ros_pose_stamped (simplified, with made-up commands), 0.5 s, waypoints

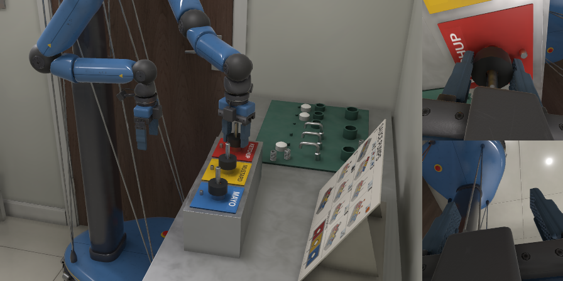R 161 -215 92, 0 0 -100, -1 -100 0, 94. L 457 -281 161, 0 1 -100, -93 36 1, 49. Base. Camera 734 -1699 925, -21 86 -47, 97 24 1
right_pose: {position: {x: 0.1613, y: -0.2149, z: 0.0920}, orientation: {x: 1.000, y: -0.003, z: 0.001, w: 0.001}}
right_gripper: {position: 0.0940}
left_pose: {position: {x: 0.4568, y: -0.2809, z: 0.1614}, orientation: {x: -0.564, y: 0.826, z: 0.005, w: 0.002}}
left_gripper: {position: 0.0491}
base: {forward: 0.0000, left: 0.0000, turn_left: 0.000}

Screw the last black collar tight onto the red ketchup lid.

right_pose: {position: {x: 0.1621, y: -0.2150, z: 0.0919}, orientation: {x: 1.000, y: -0.003, z: 0.000, w: 0.001}}
left_pose: {position: {x: 0.4591, y: -0.2806, z: 0.1612}, orientation: {x: -0.553, y: 0.833, z: 0.005, w: 0.002}}
left_gripper: {position: 0.0629}
base: {forward: 0.0000, left: -0.0001, turn_left: 0.000}
